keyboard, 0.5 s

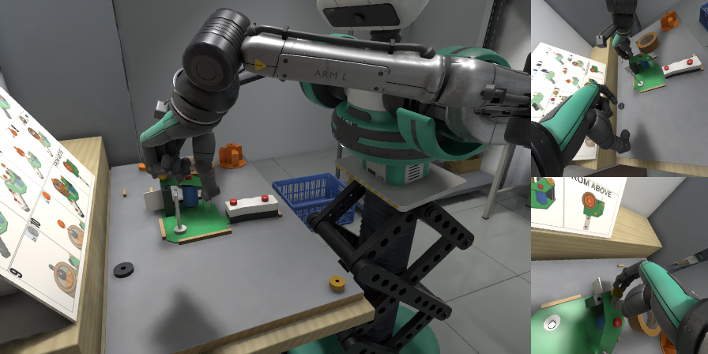R -232 328 707, 0 100 -2, -93 1 37, 17, tips 14 32 123, 24 64 125, 6 64 125, -10 43 55, -22 42 51. L -105 227 435, -1 100 0, 67 1 -74, 37, tips 15 -11 113, 15 -83 114, 7 -44 74, -10 -40 66, -21 -39 60. Base. Camera 440, 0 43 90, 100 1 0

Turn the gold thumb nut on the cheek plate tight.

R> a2 e57 x15 L> x1
